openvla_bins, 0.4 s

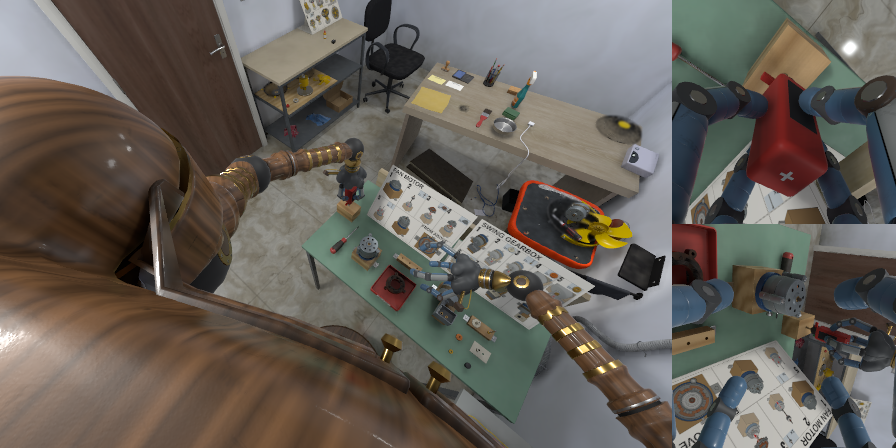R 314 155 877, -69 -4 73, -3 -100 -8, 116, tips 0 -68 179, 67 0 179, 0 68 179, -67 0 179. L 69 -145 1178, 2 48 88, -67 -64 36, 39, tips 0 31 178, 29 -3 177, -4 -28 178, -30 2 180. Base. Camera 1138, 0 -48 -88

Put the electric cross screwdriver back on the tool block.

128 128 128 128 128 128 152 128 128 128 128 128 128 128 128 128 128 128 128 128 128 128 128 128 128 81 128 136 129 138 130 129 130 117 129 118 126 128 128 128 128
